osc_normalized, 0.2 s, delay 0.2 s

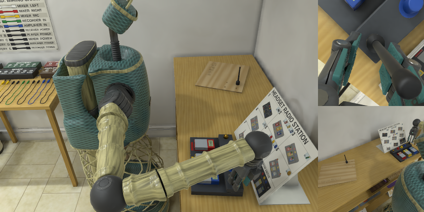R 596 -538 85, -10 18 -98, 87 50 0, 40. Base. Camera 388 -1216 901, -9 82 -57, 100 8 -5

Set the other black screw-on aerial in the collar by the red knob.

[-0.002, 0.002, 0.259, 0.000, 0.000, 0.000, 0.29, 0.000, 0.000, 0.000]
